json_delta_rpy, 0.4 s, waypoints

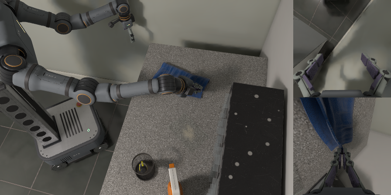R 739 -515 927, 67 8 -74, 67 37 65, 2. L 623 75 762, 0 0 -100, 0 100 0, 106. Camera 384 -1047 1949, 12 50 -86, 91 -40 -11

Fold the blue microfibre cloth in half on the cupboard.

{"right": {"position": {"x": -3.7, "y": -7.6, "z": -22.3}, "rotation": {"roll": 2.3, "pitch": -4.7, "yaw": -0.1}, "grip": 0.00}, "left": {"position": {"x": 0.4, "y": -0.6, "z": 0.3}, "rotation": {"roll": 0.0, "pitch": -0.1, "yaw": 0.0}}}
